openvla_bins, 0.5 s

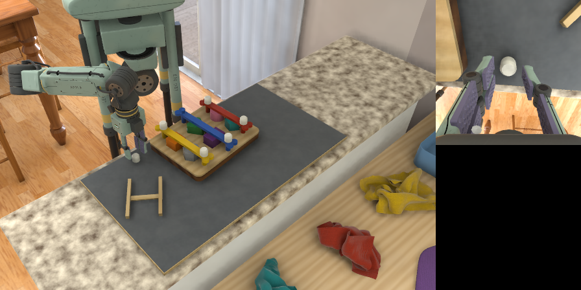R -255 14 1310, 0 73 68, -68 50 -54, 36. Base. Camera 954, 0 -74 -68

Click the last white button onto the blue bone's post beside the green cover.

128 136 137 128 128 128 77 128 128 128
